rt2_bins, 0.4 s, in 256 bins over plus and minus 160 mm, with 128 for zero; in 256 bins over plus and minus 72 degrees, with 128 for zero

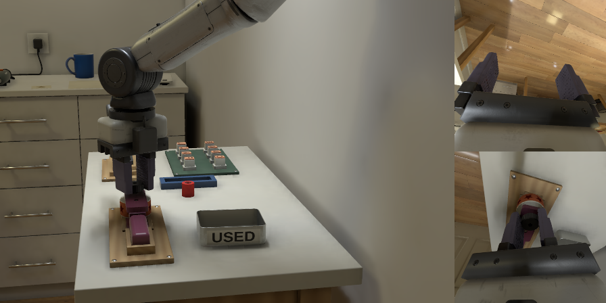R 354 -409 63, 0 0 -100, 29 -96 0, 26. L 444 -68 212, 0 0 -100, 0 100 0, 94. Camera -576 -236 344, 92 -32 -24, -33 -94 1

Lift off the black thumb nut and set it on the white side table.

0 129 128 136 128 128 128 206 128 128 128 128 128 128 0
